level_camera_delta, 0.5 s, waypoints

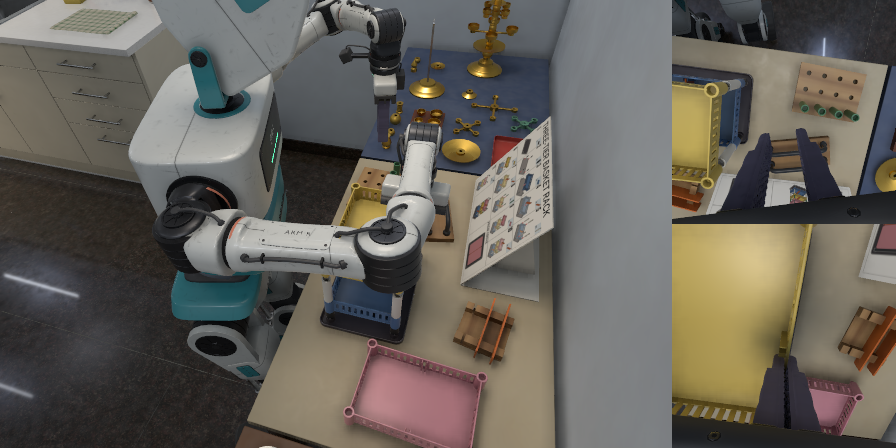R 117 750 619, -6 98 -20, 95 0 -30, 2. L 80 646 910, 0 100 1, 3 -1 100, 30. Base. Camera 969, -4 73 68, 100 5 0

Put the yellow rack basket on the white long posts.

R500519500500500500498 L500500500
